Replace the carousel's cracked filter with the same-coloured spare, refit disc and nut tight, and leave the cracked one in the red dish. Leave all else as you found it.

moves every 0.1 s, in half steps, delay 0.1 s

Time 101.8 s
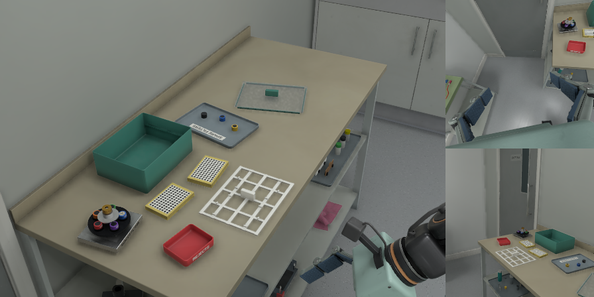C535 R527672381432573511516500599138e637620434

hold
B503499499
B512496495
B524491489
B535487484
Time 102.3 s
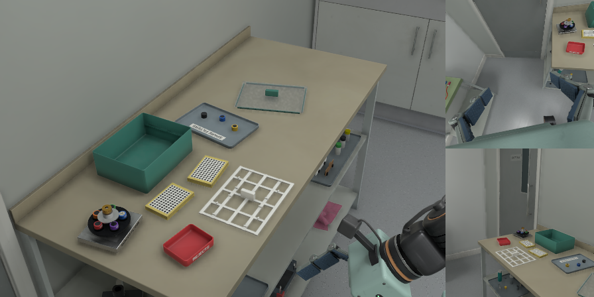C535 R523672386432573512517500598138e633620438

B544483481
B551480478
B556478476
B559477474
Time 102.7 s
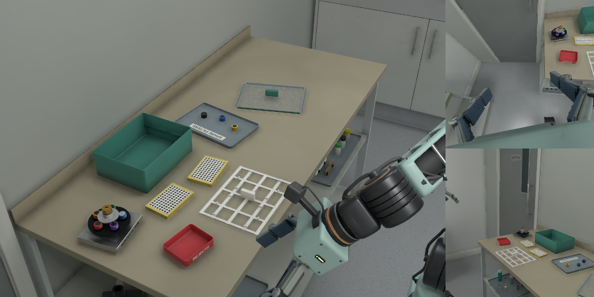C535 R506672406433573516523500597138e622620449

B559478474
B557478475
B551480477
B546482479
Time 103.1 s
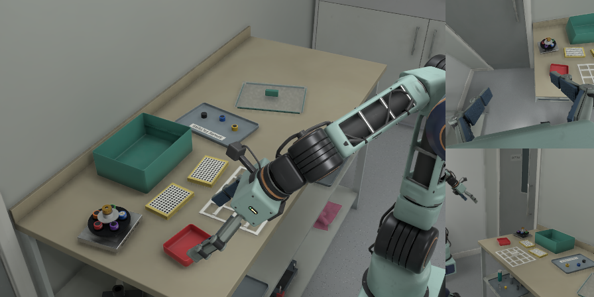C535 R483672438435573521531500595138e601620473

B536486484
B526490489
B515495493
hold
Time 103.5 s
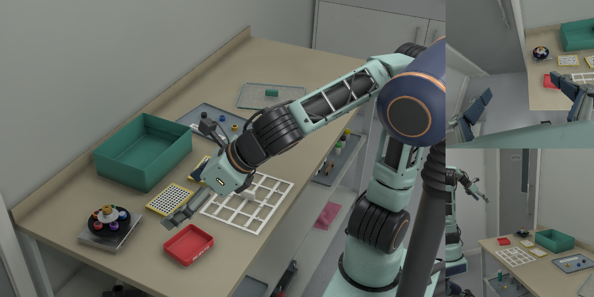C535 R475672452436573524535500594138e594620482

hold
hold
hold
hold
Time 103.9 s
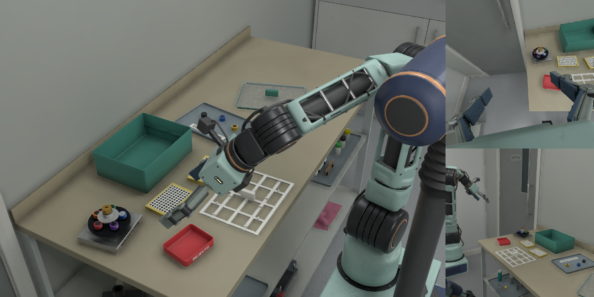C535 R475672452436573524535500594138e593620483

hold
R500498500
R500490500e500490500
R500480500e500478500
R500468500e500466500
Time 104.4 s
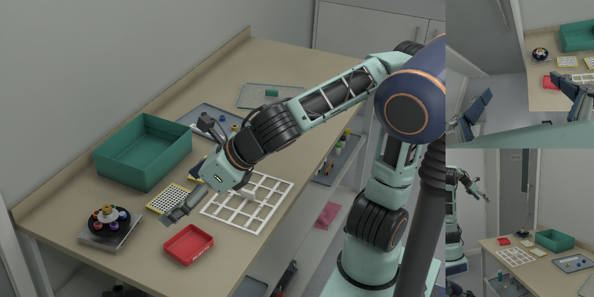C535 R474670452436573524535500594138e593619483

R500458500e500460500
R500450500e500458500
R500448500e500458500
R500454500e500458500
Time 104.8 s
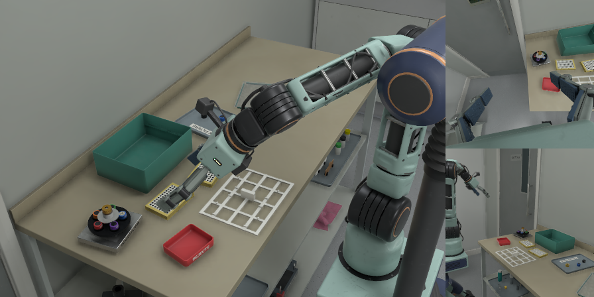C535 R474659452436573524535500594138e593609483

R500460500e500458500
R500460500e500458500
R500458500e500458500
R500460500e500460500
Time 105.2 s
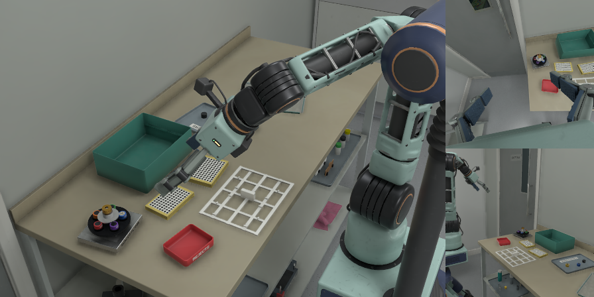C535 R474651452436573524535500594138e593601483

R500464500e500460500
R500460500e500460500
R500460500e500460500
R500458500e500460500
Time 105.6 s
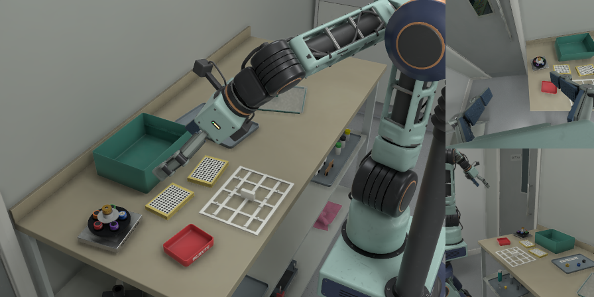C535 R474642452436573524535500594138e593593483

R500460500e500460500
R500462500e500460500
R500464500e500460500
R500468500e500460500
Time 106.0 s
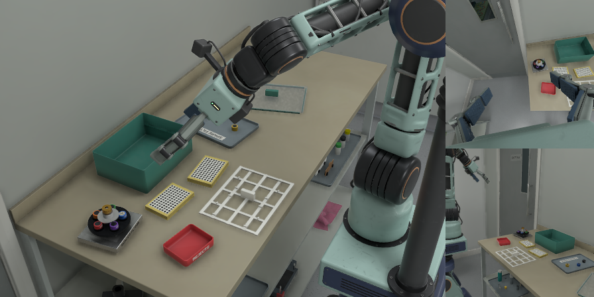C535 R474633452436573524535500594138e593584483

R500478500e500464500
R500488500
hold
hold
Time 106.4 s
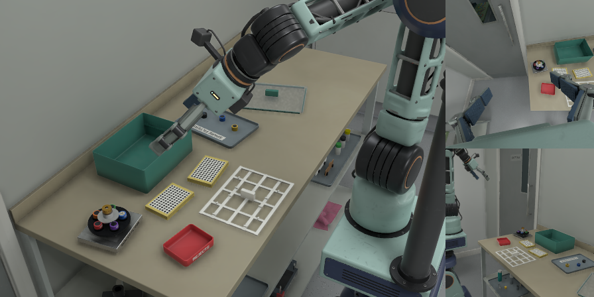C535 R474629452436573524535500594138e593577483

hold
hold
R494506505491510502460
R485514513481524503460
R476526521467538505460
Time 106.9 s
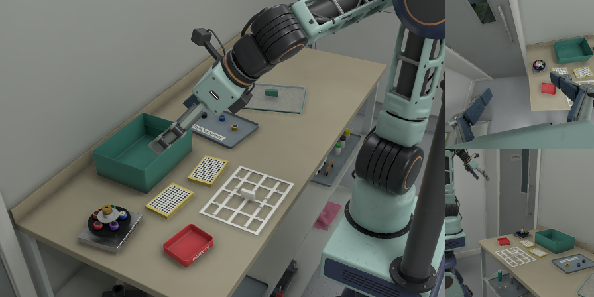C535 R474630453436573524540505591134e592577481

R468534525457550508460
R464540531450560509469
R462542535447566509500
R460546537445570510500
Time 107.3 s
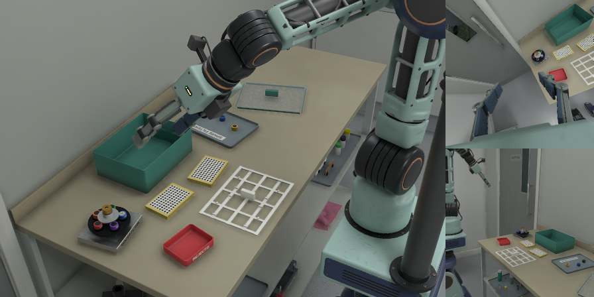C535 R468637458441577524567530568087e588576477

R460546537448570510500
R462546538450572509500
R462546538450572509500
R463544537450574509500
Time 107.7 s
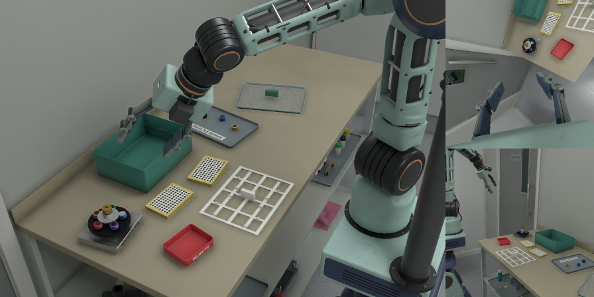C535 R459647466448583522585552507085e579575469

R465546539451576508500
R465548539456576507500
R466548537458576507500
R468546536458576507500
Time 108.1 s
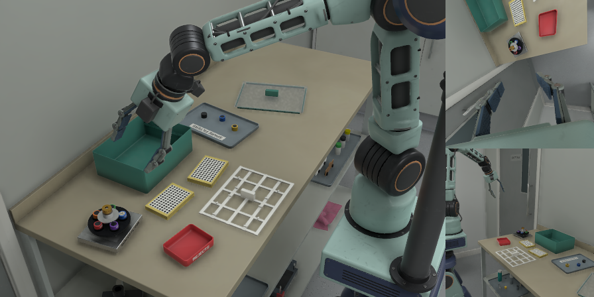C535 R450659475456588518562545436085e564577462

R469546537460578506500e437518473
R469548537460580506500e434522472
R469546535463580506500
R470546539466580503500
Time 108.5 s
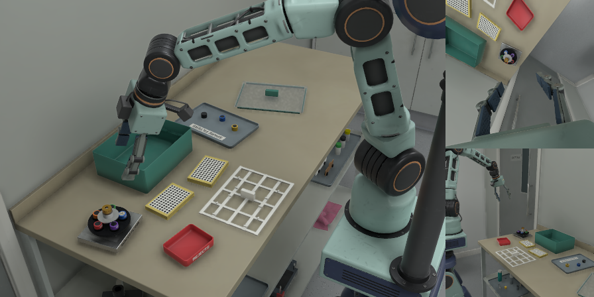C535 R443668482462591516517523404085e553580458

R472546538466582503500
R472546538469582503500
R473546536470584502500
R475546535470584502500
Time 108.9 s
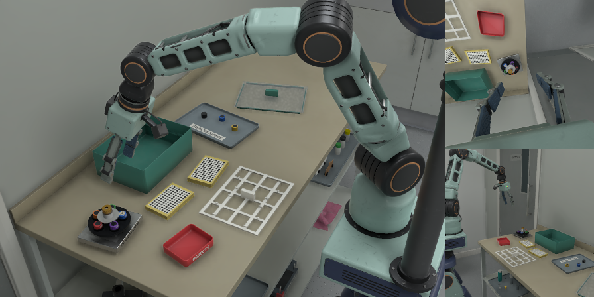C535 R437678490470594513456498410085e538587455

R473546536473584502500
R475542535476584500500e435552495
R475544535476586500500e435556498
R475544535479588500500e440558507
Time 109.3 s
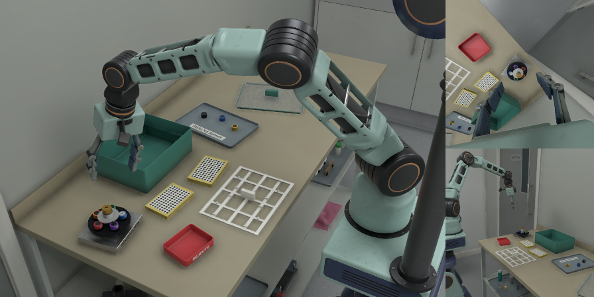C535 R431688498478597510411484457085e523598455

R478542535480586499500e445560513
R479542534482588497500e446562517
R479542534483588499500e450562522
R478540532485586497500
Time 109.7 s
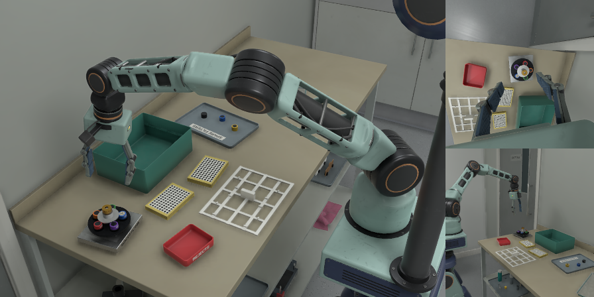C535 R426697506486599507404485525085e510612457

R478540532486588496500
R479544531489590496500
R481550527490586495500
R484556522492578494500
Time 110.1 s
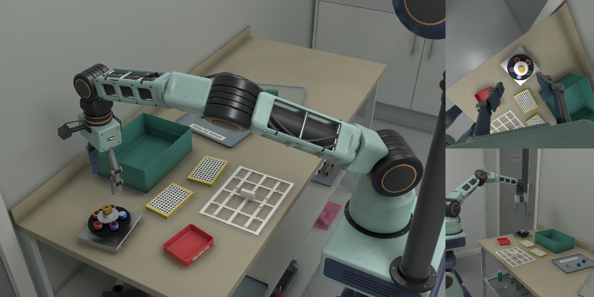C535 R421706513494600504441493580085e500627465

R486558515493568495500
R492548507496550498500
R496532501497532500500
R497516500499516498500
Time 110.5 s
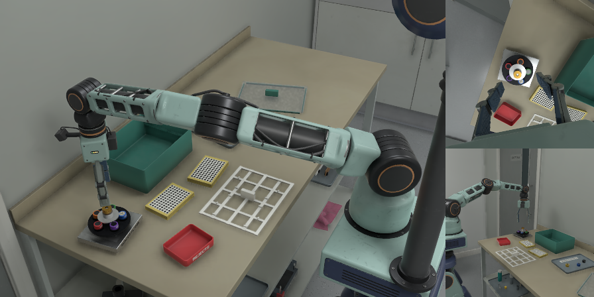C535 R418718516500600501488499599085e495641474

hold
hold
hold
R500500500
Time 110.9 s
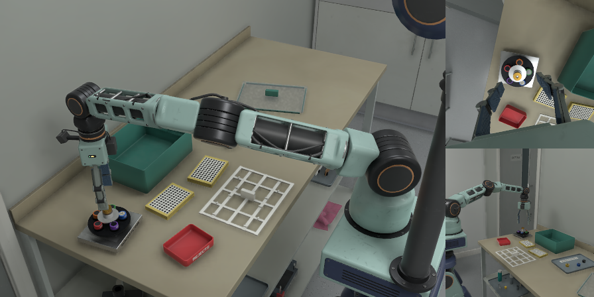C535 R418720516501600500495500600085e495643475

hold
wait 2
R499508498501508502460
R499516496501516502460
R498524494500524500460
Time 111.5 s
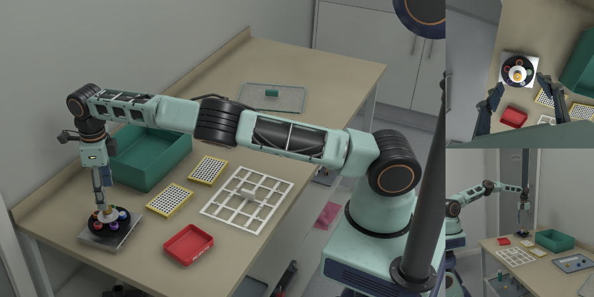C535 R418722516500600500499500600081e495643474

R496530493498532501462
R498534494498534501500
R499530496500530500500
R499522498500522500500
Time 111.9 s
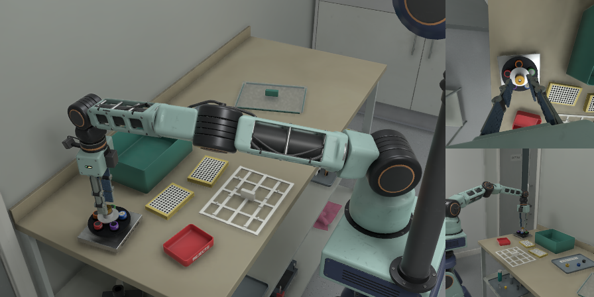C535 R417728515500600500522500598038e494646473

R500516500500516500500
hold
R500502500500502500500
R500500500
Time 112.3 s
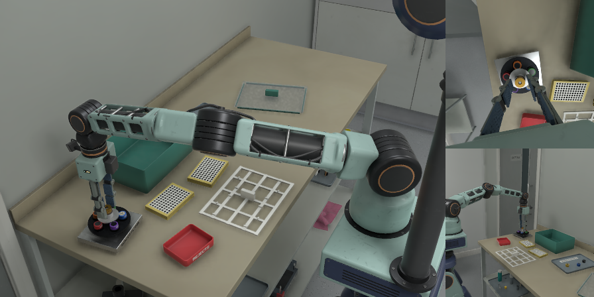C535 R417731515500600500532500595038e494648473

R500500500500500500474
hold
hold
hold
hold
